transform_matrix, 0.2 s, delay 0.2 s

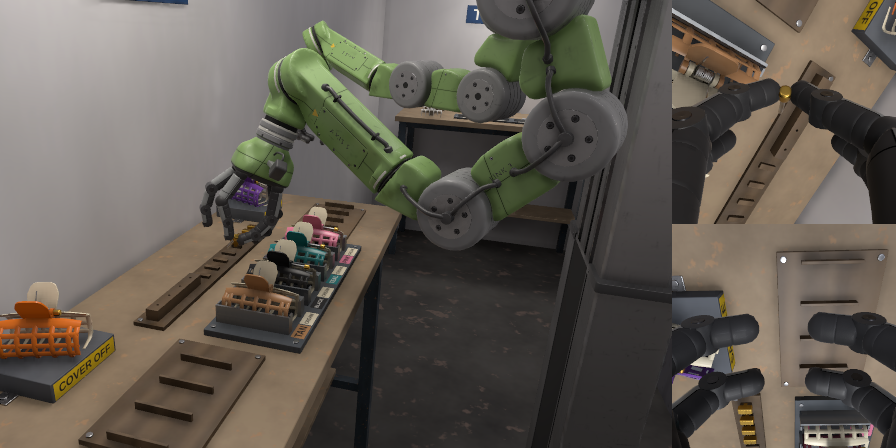R 524 -439 1032, 0 0 -100, -100 0 0, 26, tips 18 -21 131, 18 21 131, -18 20 130, -18 -20 130. L 474 165 1017, 32 27 -91, 77 48 41, 4, tips 18 10 147, 18 -10 146, -18 -40 147, -18 41 147. Base. Camera 127 899 1333, 23 -91 -35, -96 -26 4
right matrix: 0.003 -1.000 0.001 0.524 -1.000 -0.003 0.004 -0.439 -0.004 -0.001 -1.000 1.032; gripper: 0.026; thumb: 0.018 -0.021 0.131; index: 0.018 0.021 0.131; middle: -0.018 0.020 0.130; ring: -0.018 -0.020 0.130
left matrix: -0.548 0.775 0.315 0.474 0.835 0.482 0.266 0.165 0.054 0.409 -0.911 1.017; gripper: 0.004; thumb: 0.018 0.010 0.147; index: 0.018 -0.010 0.146; middle: -0.018 -0.040 0.147; ring: -0.018 0.041 0.147
base: 0.000 0.000 0.000

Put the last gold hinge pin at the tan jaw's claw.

right matrix: 0.003 -1.000 0.002 0.524 -1.000 -0.003 0.001 -0.439 -0.001 -0.002 -1.000 1.032; middle: -0.018 0.021 0.130
left matrix: -0.753 0.490 0.439 0.405 0.585 0.804 0.107 0.158 -0.300 0.338 -0.892 1.016; gripper: 0.000; thumb: 0.018 0.005 0.145; index: 0.018 -0.003 0.143; middle: -0.018 -0.041 0.147
